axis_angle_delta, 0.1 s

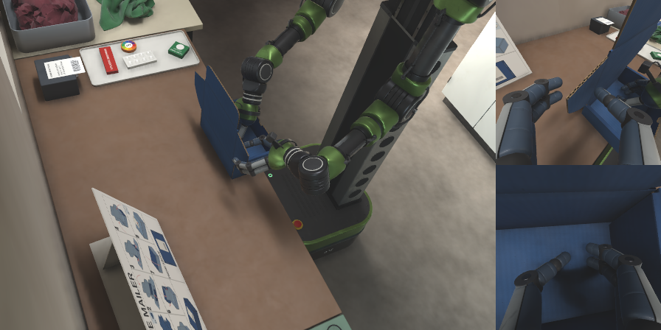R 475 -32 23, 45 -12 -89, 4 -99 15, 22, tips 0 -20 146, 12 19 147, -12 19 146. L 525 166 178, 63 -59 -50, -68 -73 1, 47, tips 0 33 146, 12 -32 146, -12 -31 146. Base. Camera 967 818 1223, -34 -48 -81, -90 41 14

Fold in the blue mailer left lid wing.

right position: -0.2 -0.2 -1.5; rotation: -0.83 0.55 -0.06 1.5; gripper: 4.6; thumb: 0.0 -2.4 0.4; index: 0.0 0.0 0.0; middle: 0.0 0.0 0.0
left position: -0.6 -1.7 -0.1; rotation: -0.26 0.84 -0.48 0.6; gripper: 4.8; thumb: 0.0 0.0 0.0; index: 0.0 0.0 0.0; middle: 0.0 -0.1 0.0
base: 0.0 0.0 0.0
